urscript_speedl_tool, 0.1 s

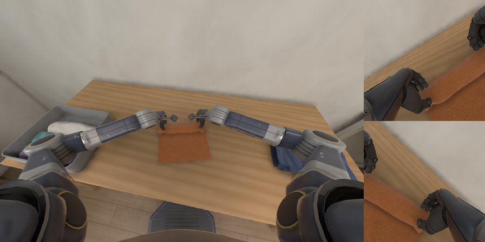R 102 562 424, -9 100 2, -9 -3 100, 27, tips 15 26 125, 21 68 125, 4 68 125, -13 68 122, -28 70 109. L -102 562 410, 9 100 2, -1 2 -100, 27, tips 14 -26 124, 21 -67 125, 4 -68 125, -13 -68 121, -27 -70 109. Base. Head 0 52. Camera 1424, 0 79 62, 100 0 0

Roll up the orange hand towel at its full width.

speedl(in_tool([0.000, 0.000, 0.000, 0.00, 0.00, 0.00]), a=5) # right
rq_move(182) # right
set_thumb([0.000, 0.000, 0.000]) # right
set_index([0.000, 0.000, 0.000]) # right
set_middle([0.000, 0.000, 0.000]) # right
set_ring([0.000, 0.000, 0.000]) # right
set_little([0.000, 0.000, 0.000]) # right
speedl(in_tool([0.001, -0.002, -0.004, 0.07, 0.00, 0.00]), a=5) # left
rq_move(182) # left
set_thumb([0.000, 0.000, 0.000]) # left
set_index([0.000, 0.000, 0.000]) # left
set_middle([0.000, 0.000, 0.000]) # left
set_ring([0.000, 0.000, 0.000]) # left
set_little([0.000, 0.000, 0.000]) # left
set_base([0.000, 0.000, 0.00])
set_head([0.00, 0.00])
